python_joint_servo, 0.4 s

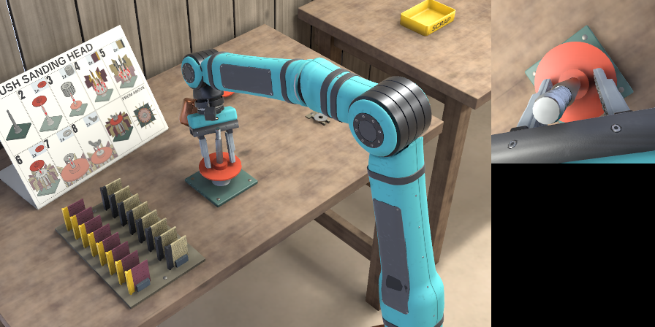R joints -7 9 101 11 94 23, 630 110 873, -42 14 -90, 31 95 0, 50. Camera -522 830 2025, 62 -43 -65, -59 -81 -3
arm.servo_j([-0.120, 0.149, 1.770, 0.187, 1.638, 0.404])
arm.gripper.move(0.050)

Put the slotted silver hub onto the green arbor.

arm.servo_j([-0.106, 0.166, 1.646, 0.184, 1.745, 0.411])
